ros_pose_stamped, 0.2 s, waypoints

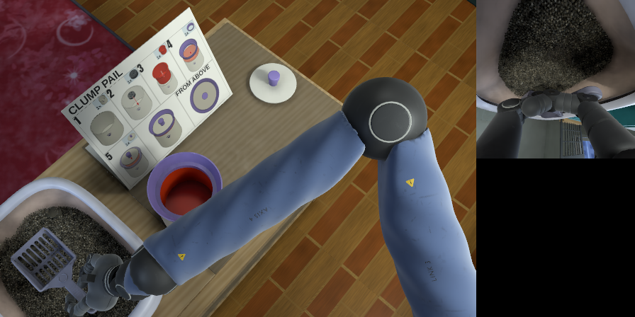R 776 149 148, 46 44 -77, -70 71 -1, 0, tips 0 -4 165, 15 -26 117, -15 31 178. Base. Camera 444 -28 1173, 30 -26 -92, -65 -76 0
pose: {position: {x: 0.7757, y: 0.1486, z: 0.1477}, orientation: {x: -0.356, y: 0.870, z: 0.126, w: 0.316}}
gripper: {position: 0.0000}
thumb: {thumb_x: 0.0000, thumb_y: -0.0035, thumb_z: 0.1652}
index: {index_x: 0.0152, index_y: -0.0263, index_z: 0.1166}
middle: {middle_x: -0.0152, middle_y: 0.0315, middle_z: 0.1781}
base: {forward: 0.0000, left: 0.0000, turn_left: 0.000}

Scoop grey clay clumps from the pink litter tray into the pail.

pose: {position: {x: 0.7756, y: 0.1484, z: 0.1478}, orientation: {x: -0.357, y: 0.868, z: 0.126, w: 0.321}}
thumb: {thumb_x: 0.0000, thumb_y: 0.0028, thumb_z: 0.1620}
index: {index_x: 0.0152, index_y: -0.0264, index_z: 0.1168}
middle: {middle_x: -0.0152, middle_y: 0.0142, middle_z: 0.1729}
base: {forward: 0.0000, left: -0.0001, turn_left: 0.000}
